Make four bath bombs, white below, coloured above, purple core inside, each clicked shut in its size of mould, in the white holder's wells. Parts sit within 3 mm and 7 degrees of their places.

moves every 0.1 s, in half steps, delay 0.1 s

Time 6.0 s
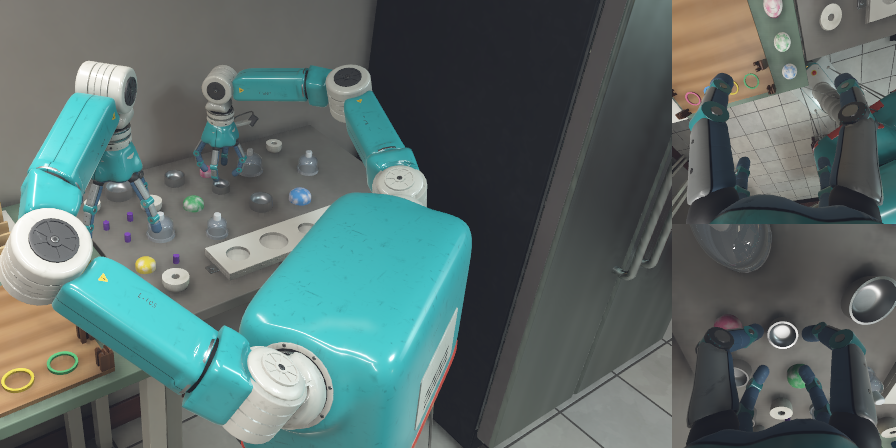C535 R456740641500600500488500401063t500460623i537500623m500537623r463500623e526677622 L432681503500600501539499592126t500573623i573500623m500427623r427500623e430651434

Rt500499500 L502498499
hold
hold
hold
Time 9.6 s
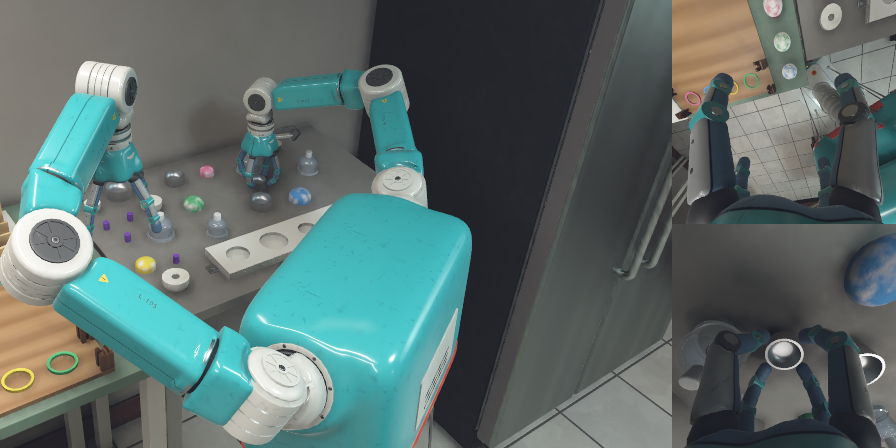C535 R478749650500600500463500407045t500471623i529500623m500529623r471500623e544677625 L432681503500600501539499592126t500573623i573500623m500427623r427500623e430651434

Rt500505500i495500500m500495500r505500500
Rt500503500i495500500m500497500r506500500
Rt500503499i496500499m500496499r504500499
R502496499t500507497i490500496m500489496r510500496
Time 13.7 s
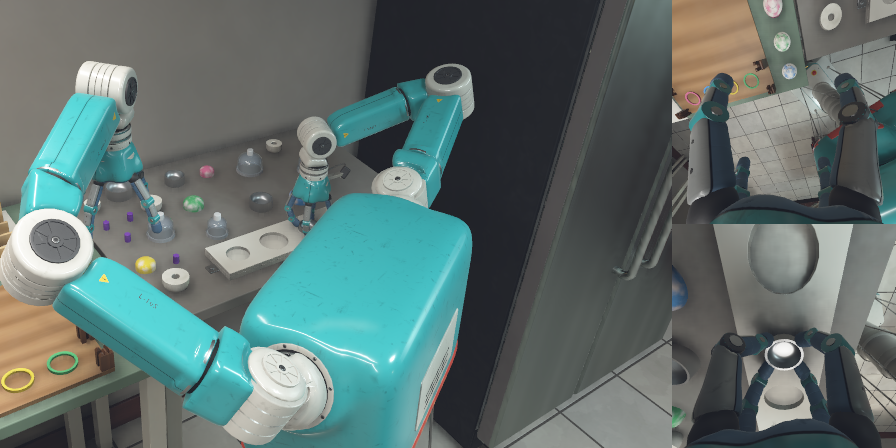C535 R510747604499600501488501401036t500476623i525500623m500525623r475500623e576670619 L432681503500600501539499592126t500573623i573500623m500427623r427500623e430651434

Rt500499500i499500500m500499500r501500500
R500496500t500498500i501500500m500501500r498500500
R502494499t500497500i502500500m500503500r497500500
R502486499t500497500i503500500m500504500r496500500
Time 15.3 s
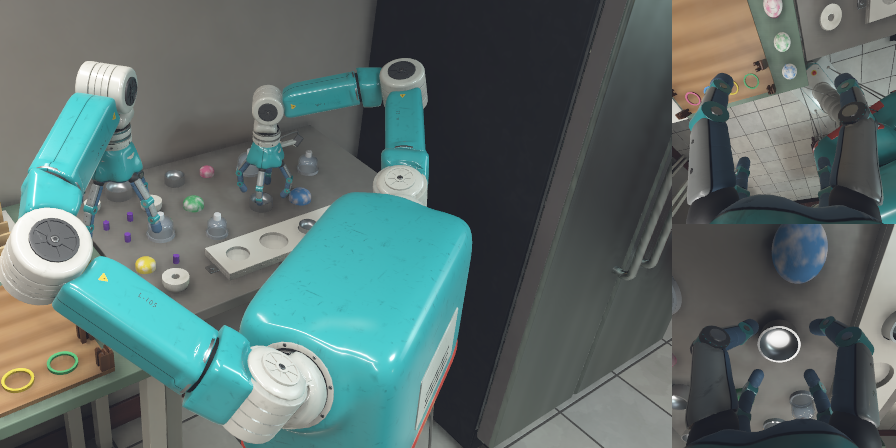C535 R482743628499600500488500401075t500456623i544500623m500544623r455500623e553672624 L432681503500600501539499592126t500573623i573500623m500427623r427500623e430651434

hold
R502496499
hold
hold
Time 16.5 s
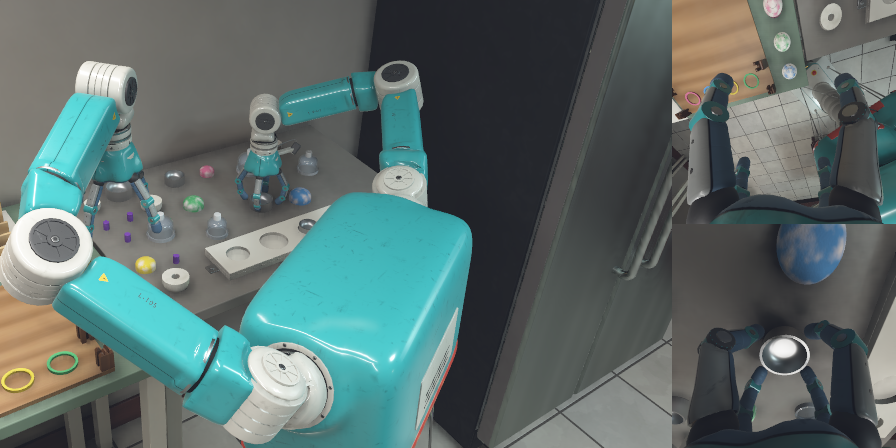C535 R482749628500600501487501401059t500464623i537500623m500537623r463500623e551674625 L432681503500600501539499592126t500573623i573500623m500427623r427500623e430651434

Rt500505500i495500500m500494500r506500500
Rt500505500i494500500m500494500r506500500
Rt500505500i494500500m500494500r506500500
Rt500501499i499500499m500498499r502500499
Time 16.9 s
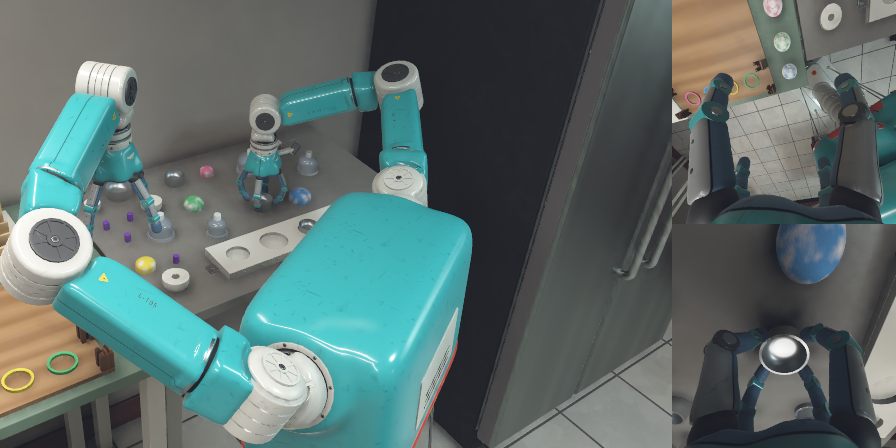C535 R482749628500600501487501401050t500469624i532500624m500532624r468500624e551674625 L432681503500600501539499592126t500573623i573500623m500427623r427500623e430651434

R500496500t500505498i493500497m500492497r508500497
R500488500t500510496i486500495m500485495r515500495
R504476499t500513496i482500494m500481494r519500494
R523462494m500482494r518500494
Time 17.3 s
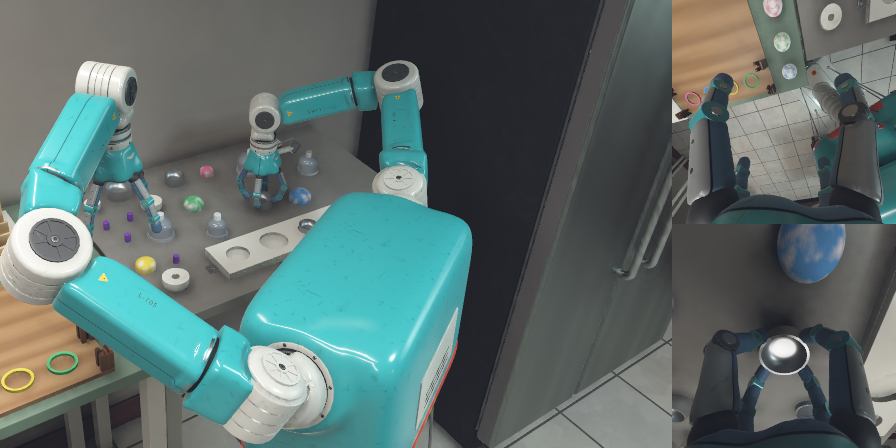C535 R481747628500600501488501401048t500470623i531500623m500531623r469500623e551674625 L432681503500600501539499592126t500573623i573500623m500427623r427500623e430651434

R543454488
R565454483
R583458481
R594466478
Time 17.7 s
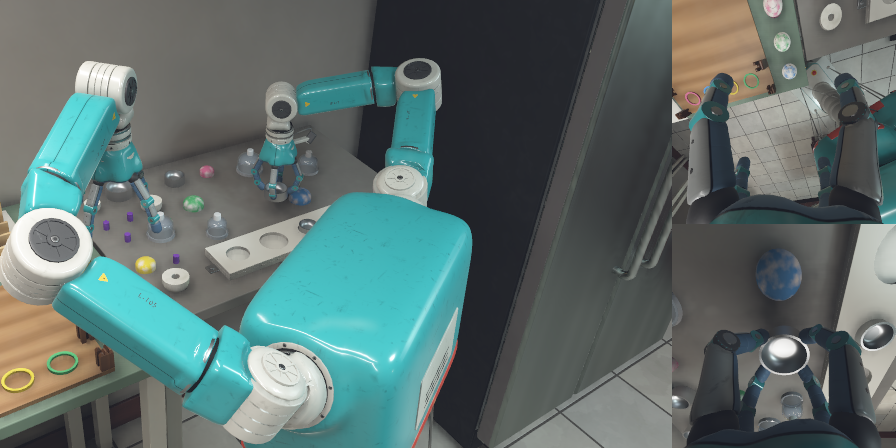C535 R492739626500600501487501401048t500470623i530500623m500531623r469500623e561671623 L432681503500600501539499592126t500573623i573500623m500427623r427500623e430651434

R595474477
R597480476
R595486477e595506456
R585492479
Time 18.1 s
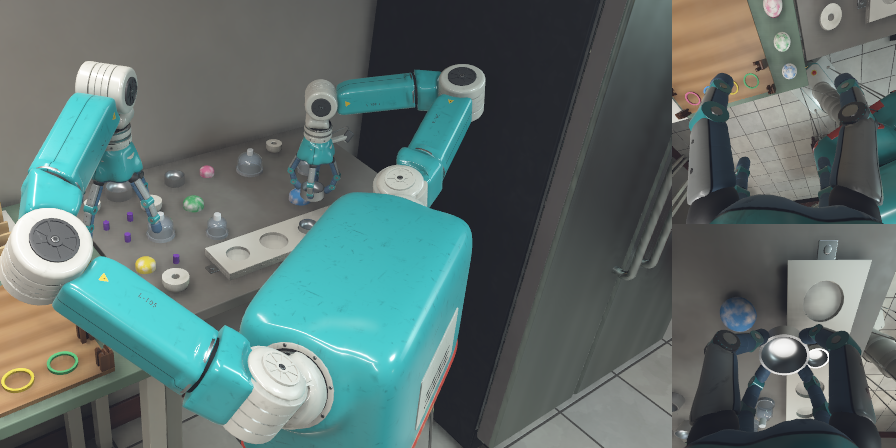C535 R513734621499600501487501401048t500470623i530500623m500531623r469500623e582669616 L432681503500600501539499592126t500573623i573500623m500427623r427500623e430651434

R570496482
R550498488
R530500494
R513500498
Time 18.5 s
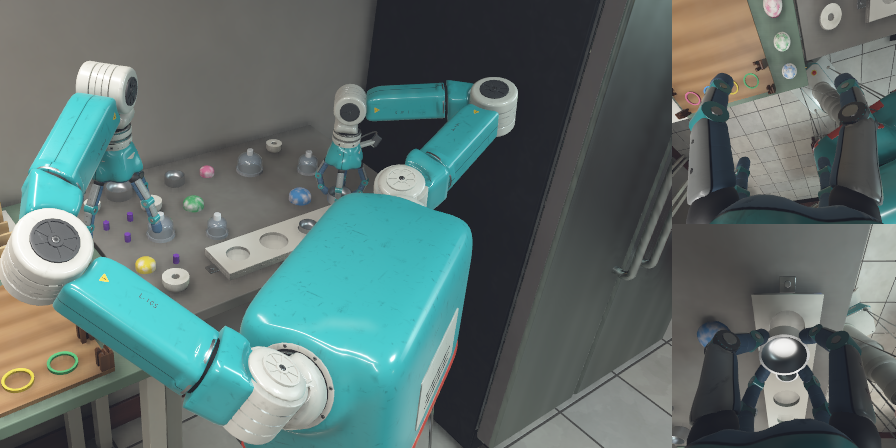C535 R526734618500600501487501401048t500470623i530500623m500531623r469500623e597670607 L433681503500600501539499592126t500573623i573500623m500427623r427500623e430651434

hold
hold
R502520499498500501500
R502542499
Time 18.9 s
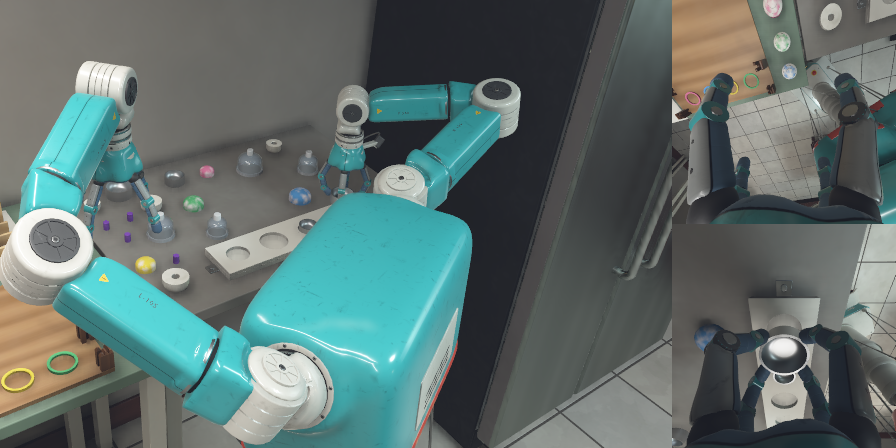C535 R527735618500600501487501401048t500470623i530500623m500531623r469500623e598670606 L433681503500600501539499592126t500573623i573500623m500427623r427500623e430651434

R500546500
R499536498
R499524498
R502516499
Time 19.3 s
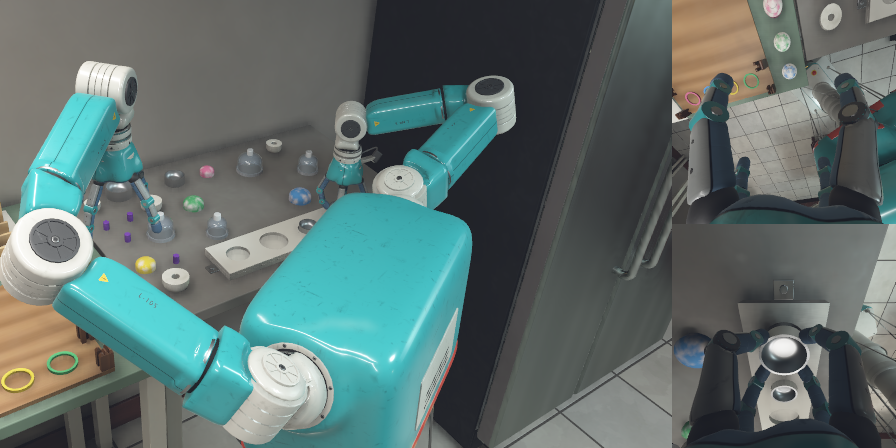C535 R527744617499600500488500401048t500470623i530500623m500531623r469500623e596670608 L432681503500600501539499592126t500573623i573500623m500427623r427500623e430651434

R503510501
R502506499
R500502500
hold
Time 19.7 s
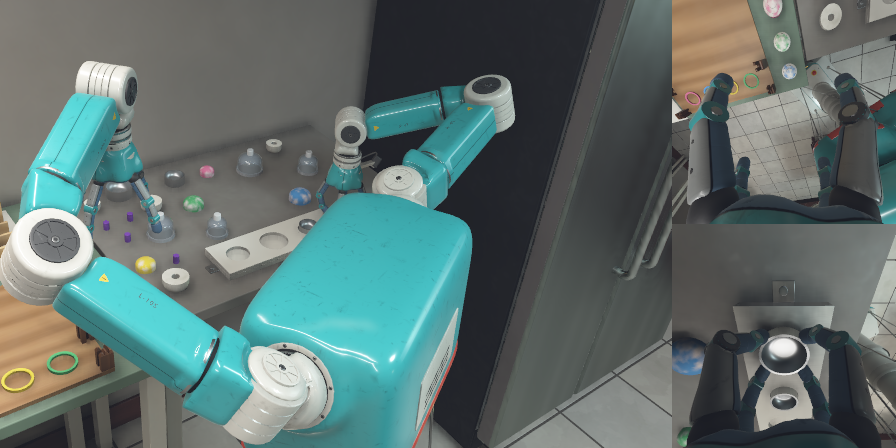C535 R527747617499600500488500401048t500470623i530500623m500531623r469500623e595670608 L433681503500600501539499592126t500573623i573500623m500427623r427500623e430651434

hold
Rt500509497i487500496m500486496r513500496
R502496499t500503499i496500499m500495499r505500499
R502494499t500499500i501500500m500501500r499500500
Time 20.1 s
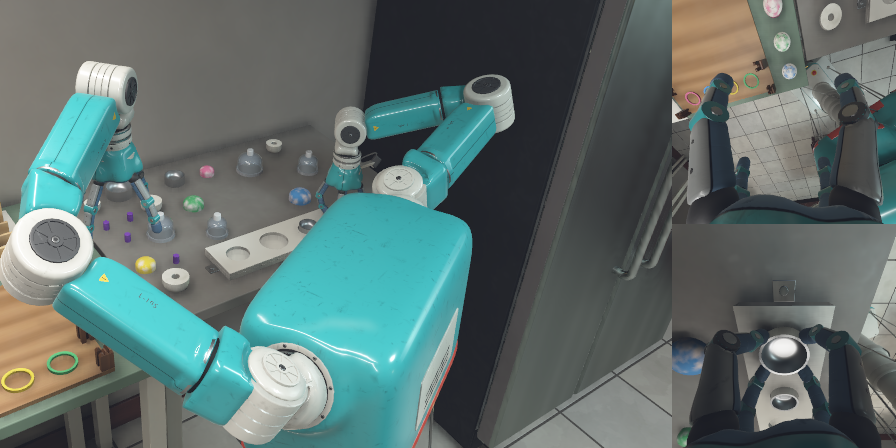C535 R527747617499600500488500401048t500470623i531500623m500531623r469500623e595670608 L433681503500600501539499592126t500573623i573500623m500427623r427500623e430651434

R500492500t500498500i502500500m500502500r498500500
R500484500t500497500i503500500m500503500r497500500
R498472501t500496500i504500500m500504500r496500500
R481458511t500491500i508500500m500508500r492500500
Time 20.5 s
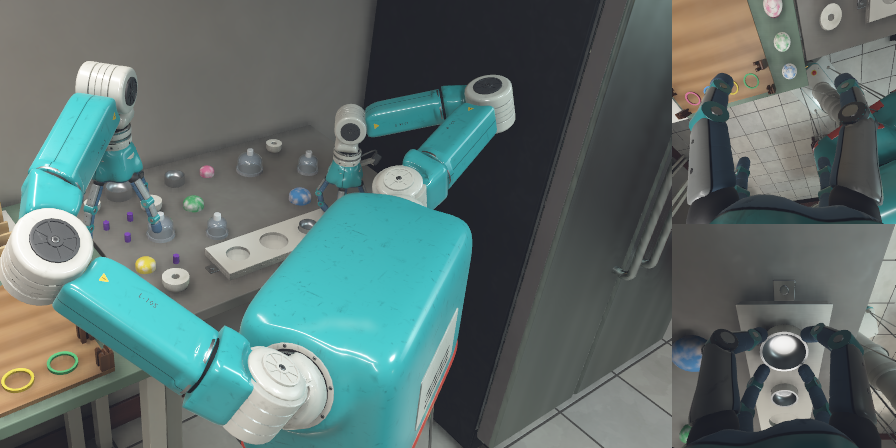C535 R527745618499600500488500401054t500467623i533500623m500534623r466500623e596670608 L432681503500600501539499592126t500573623i573500623m500427623r427500623e430651434

R458446523500502500500i508500500
R434444534500504500500
R420446542500504500500
R413452546500504500500
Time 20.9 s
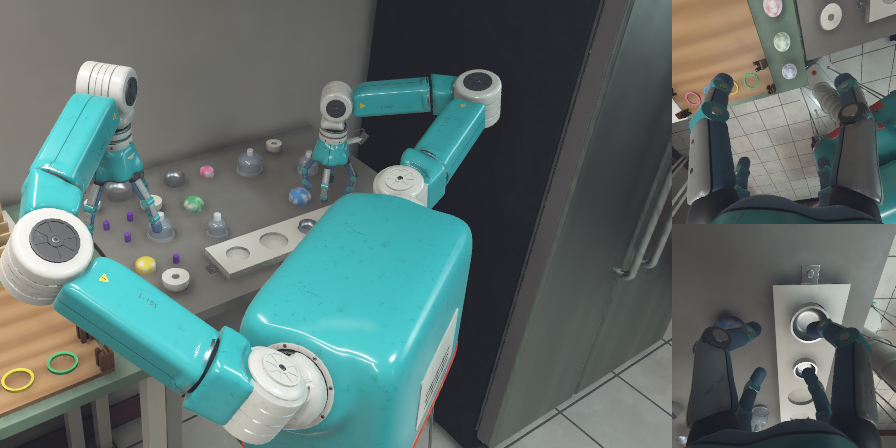C535 R516734623499600500486500401068t500459623i541500623m500541623r460500623e589669612 L433681503500600501539499592126t500573623i573500623m500427623r427500623e430651434

R410458548500506500500r499500500
R408466549500506500500
R408472549501506502500e404496526
R407478552503506501500e401494518
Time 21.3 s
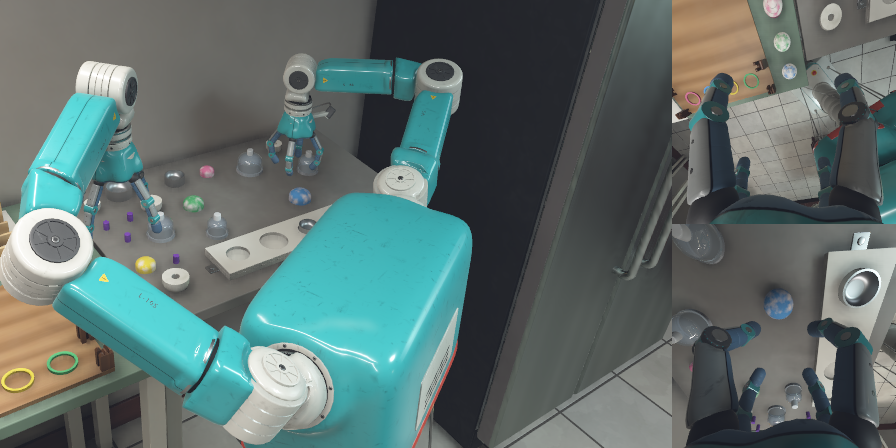C535 R496725634500600499482499402069t500459623i542500623m500541623r459500623e570669621 L432681503500600501539499592126t500573623i573500623m500427623r427500623e430651434

R407484552503504501500
R406500550500504500500
R406514550501506502500
R412530549503506501500
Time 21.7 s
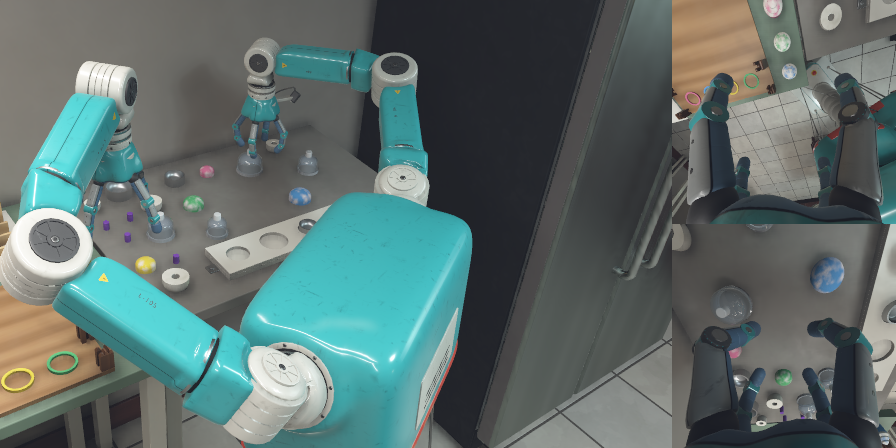C535 R475724645500600499478499402069t500459623i542500623m500541623r459500623e548669624 L432681503500600501539499592126t500573623i573500623m500427623r427500623e430651434

R422546545503506501500
R438558537501504502500
R457562526
R476548514501502502500
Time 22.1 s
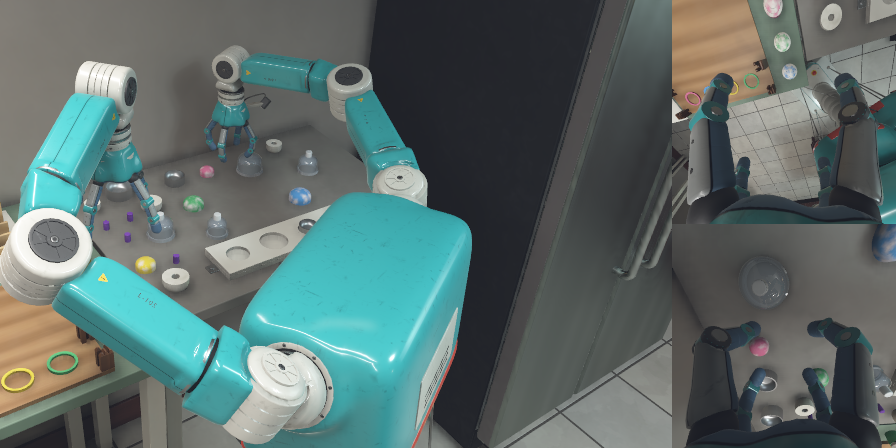C535 R459735654500600500475500403069t500459623i542500623m500541623r459500623e526677622 L432681503500600501539499592126t500573623i573500623m500427623r427500623e430651434

R490528507
R497510502
hold
R502498499
